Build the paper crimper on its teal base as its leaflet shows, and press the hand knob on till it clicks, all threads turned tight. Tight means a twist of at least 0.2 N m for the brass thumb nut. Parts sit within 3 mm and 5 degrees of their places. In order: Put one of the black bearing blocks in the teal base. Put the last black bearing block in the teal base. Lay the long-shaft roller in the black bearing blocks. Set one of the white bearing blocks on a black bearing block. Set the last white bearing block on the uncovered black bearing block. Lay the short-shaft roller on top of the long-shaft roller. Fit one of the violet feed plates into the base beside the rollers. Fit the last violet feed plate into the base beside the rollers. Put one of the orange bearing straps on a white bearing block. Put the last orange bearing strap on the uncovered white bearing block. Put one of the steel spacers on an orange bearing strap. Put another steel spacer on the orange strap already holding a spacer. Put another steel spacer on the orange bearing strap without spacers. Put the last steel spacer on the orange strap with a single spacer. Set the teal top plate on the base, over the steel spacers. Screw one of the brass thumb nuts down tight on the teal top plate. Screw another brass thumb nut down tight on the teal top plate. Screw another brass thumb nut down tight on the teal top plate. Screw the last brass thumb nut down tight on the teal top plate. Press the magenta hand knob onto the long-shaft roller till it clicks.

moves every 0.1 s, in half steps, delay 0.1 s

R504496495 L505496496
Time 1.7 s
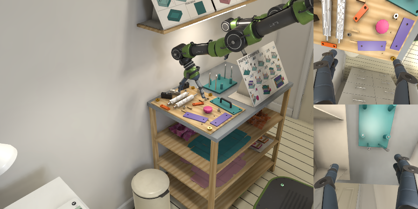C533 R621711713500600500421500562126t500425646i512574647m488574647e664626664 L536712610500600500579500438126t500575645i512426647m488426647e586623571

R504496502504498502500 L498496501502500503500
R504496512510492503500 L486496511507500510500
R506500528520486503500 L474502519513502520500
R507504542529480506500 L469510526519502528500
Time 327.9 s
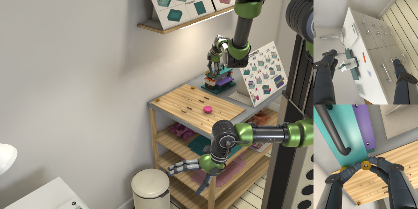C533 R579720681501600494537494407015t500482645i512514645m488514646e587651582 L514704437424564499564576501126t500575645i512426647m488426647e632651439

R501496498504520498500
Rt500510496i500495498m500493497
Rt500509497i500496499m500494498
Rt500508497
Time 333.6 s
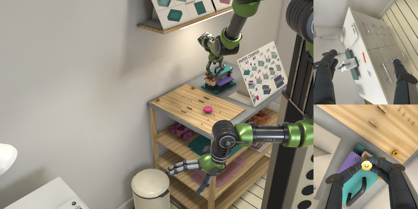C533 R579720680496600501401495516014t500484644i512515645m488515645e579642600 L514704437424564499564576501126t500575645i512426647m488426647e632651439

R501494496498628499500
R500494497500620500500
R500494497499610502500
R500494497499602502500
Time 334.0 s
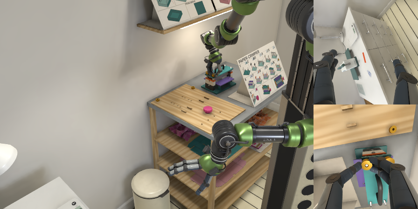C533 R579720680498600504445496583014t500484644i512515645m488516645e579633611 L514704437424564499564576501126t500575645i512426647m488426647e632651439

R500494497499598502500
R500496497500596500500
R500496497500594500500
R498496499502598501500
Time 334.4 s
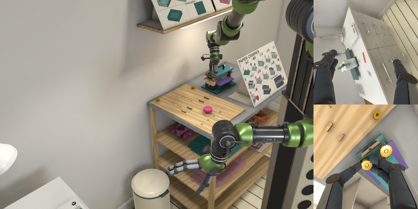C533 R579720680501600504498496600014t500484644i512516645m488516645e583629616 L514704437424564499564576501126t500575645i512426647m488426647e632651439

R500496500502602501500
R500496500502612501500
R500496500502620501500
R500496500502628501500
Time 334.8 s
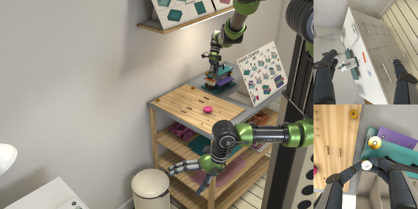C533 R579720680503600504556495583014t500484644i512516645m488516645e587632613 L514704437424564499564576501126t500575645i512426647m488426647e632651439

R502496501502632501500
R502496501502636501500
R503496500502636501500
R503496500502638501500
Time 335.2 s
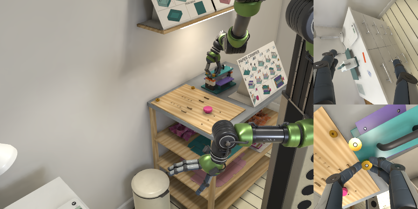C533 R578720680505600500597495522014t500484644i512516645m488516645e589641602 L514704437424565499565576501126t500575645i512426647m488426647e632651439

R503496500502638501500
R503496500503638500500
R504496498503636500500
R504496498504634498500
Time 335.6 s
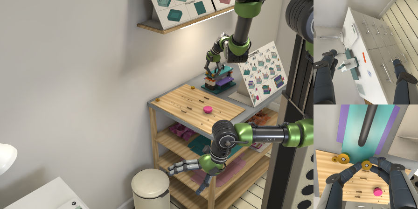C533 R578720681504600496584494446014t500484644i512516645m488516645e589648590 L514704437424564499564576501126t500575645i512426647m488426647e631651439

R504496498504632498500
R504496498506606500500
R504496498506564500500
hold
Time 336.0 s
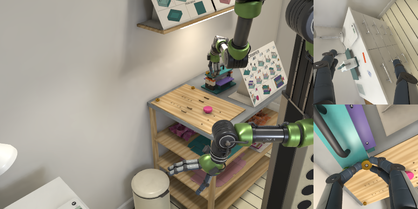C533 R579720681500600495530495405014t500484644i512515645m488515645e586651582 L514704437424564499564576501126t500575645i512426647m488426647e631651439

hold
hold
hold
R501494498501484498500t500509496i500493498m500494498
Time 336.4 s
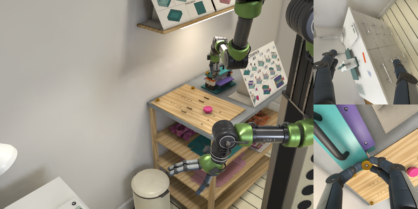C533 R579720681500600496523496403014t500484644i512515645m488515645e586652580 L514704437424564499564576501126t500575645i512426647m488426647e632651439

R500492497500464500500t500503499i500498499m500498499
R501492496498430499500t500499500i500501500m500501500
R501494496498398499500t500498500i500502500m500503500
R500494497500376500500t500498500i500503500m500503500
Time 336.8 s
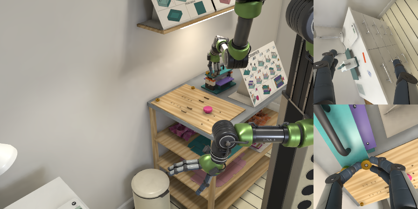C533 R579720681502600496546495412018t500482645i512516645m488516645e587651581 L514704437424564499564576501126t500575645i512426647m488426647e632651439

R500496497500364503500i500502500
R500498497500362503500t500501499
R500498497500362503500
R500496497500362503500
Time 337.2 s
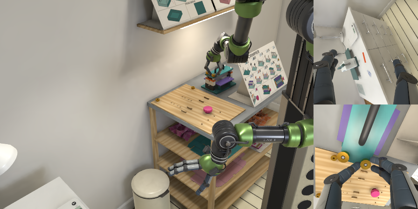C533 R579720680505600498595494469022t500480645i512518645m488519645e589648589 L514704437424564499564576501126t500575645i512426647m488426647e632651439

R500496497500362503500m500499500
R501496496499362502500
R501496496499362502500t500502500
R501496496497364500500
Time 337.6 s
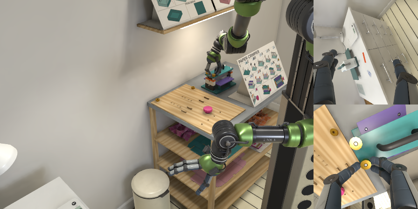C533 R579720680505600503593495537021t500480644i512518645m488518645e589641602 L514704437424564499564576501126t500575645i512426647m488426647e632651439

R501496496497368500500
R501496496497374500500
R503496497497378500500t500502499
R501496496497382500500
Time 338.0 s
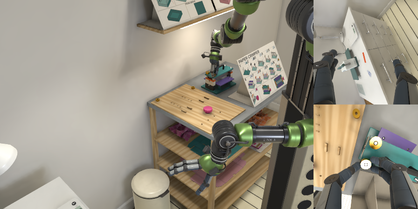C533 R579720680501600505532495594020t500481645i512518645m488518645e586632613 L514704437424564499564576501126t500575645i512426647m488426647e632651439

R503496497498384499500
R503498497498382499500
R501498498500380500500
R501500498500376500500
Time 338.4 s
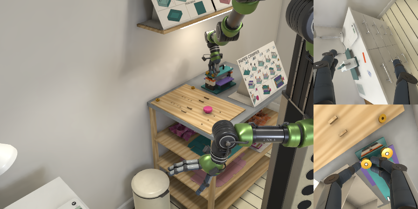C533 R579719680499600504474495596020t500481644i512519645m488518645e582629615 L514704437424564499564576501126t500575645i512426647m488426647e632651439

R503500497500380500500
R503498497500412497500
R503498497500452497500t500500501
hold
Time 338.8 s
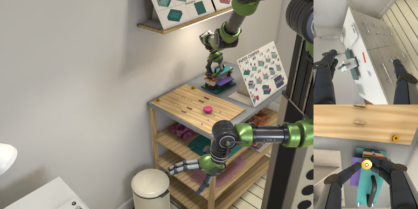C533 R580720680496600502420495560020t500481644i512519646m488518645e579635608 L514704437424565499564576501126t500575645i512426647m488426647e632651439

Rt500499500
R501498498500498500500i500499500
hold
hold
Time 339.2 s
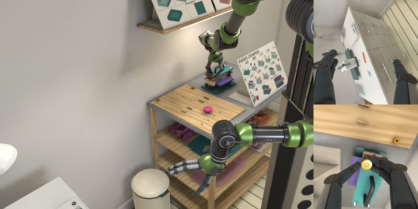C533 R580720680497600502415496553021t500481645i512519646m488518645e579636607 L514704437424564499564576501126t500575645i512426647m488426647e632651439

Ri500498499
hold
hold
R501498498
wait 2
R501498498500516500500t500502501i500503501m500498501
R501498498500534500500
R501498498500564500500t500503501m500498501
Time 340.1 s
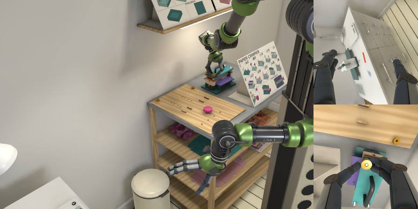C533 R579720680497600502415496553021t500480644i512519645m488518645e579636608 L514704437424564499564576501126t500575645i512426647m488426647e632651439

R500498497500588500500t500503499i500498500m500499500
R500496497500600500500t500506497i500494499m500496498
R498496496500602500500t500505497i500495499m500497498
R498496496500598500500t500506498i500496499m500497499
